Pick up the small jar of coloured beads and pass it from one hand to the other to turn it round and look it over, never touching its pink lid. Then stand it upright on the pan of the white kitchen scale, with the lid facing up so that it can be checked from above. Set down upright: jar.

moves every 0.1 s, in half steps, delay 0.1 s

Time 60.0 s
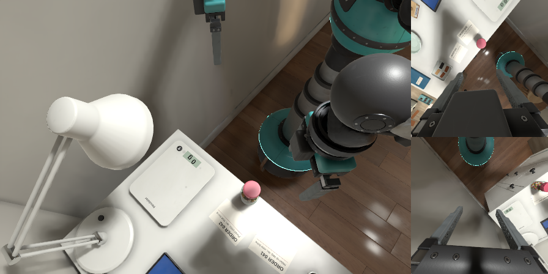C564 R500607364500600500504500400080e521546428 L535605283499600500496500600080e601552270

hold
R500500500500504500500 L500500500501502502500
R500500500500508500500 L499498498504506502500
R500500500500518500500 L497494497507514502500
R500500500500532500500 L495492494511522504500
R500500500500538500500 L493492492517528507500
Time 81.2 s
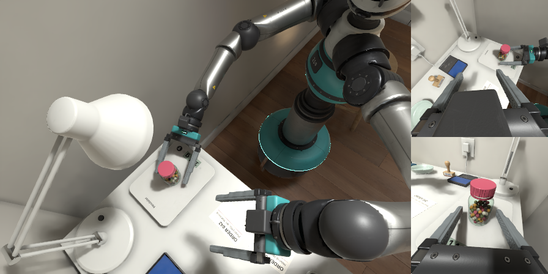C564 R464662300465534413407500537080e521631409 L496619263430571510514500599080e596609269

R528462563
R533456569
R528458563
R522460550
R516470531
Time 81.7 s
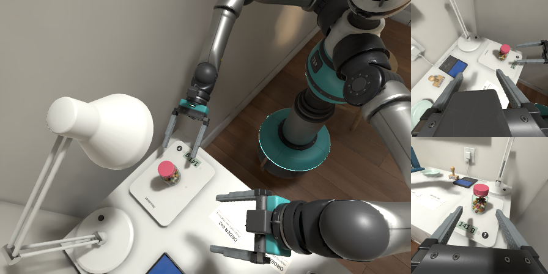C564 R470651317464534413408500538080e521602422 L496619263430571510514500599080e596609269

R510478518
R505490509
hold
hold
hold
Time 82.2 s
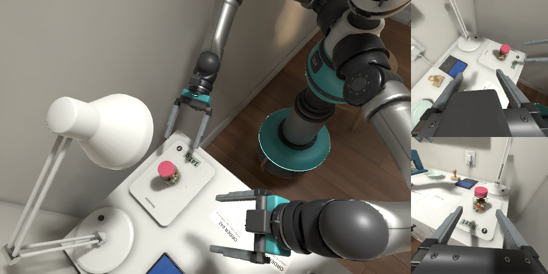C564 R472648319464534413407500538080e522599425 L496619263430571510514500599080e596609269

hold
hold
hold
hold
hold
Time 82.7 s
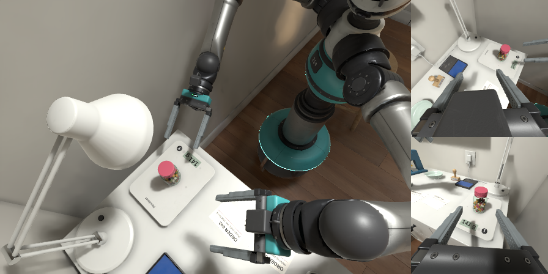C564 R472648319464534413407500538080e522599425 L496619263430571510514500599080e596609269

hold
hold
hold
hold
hold
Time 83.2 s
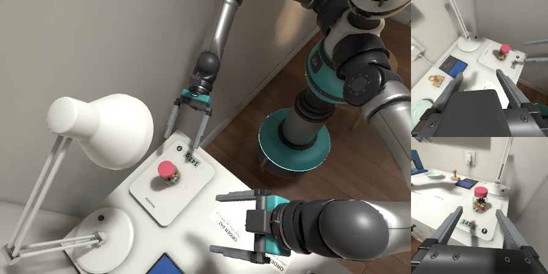C564 R472648319464534413407500538080e522599425 L496619263430571510514500599080e596609269

done
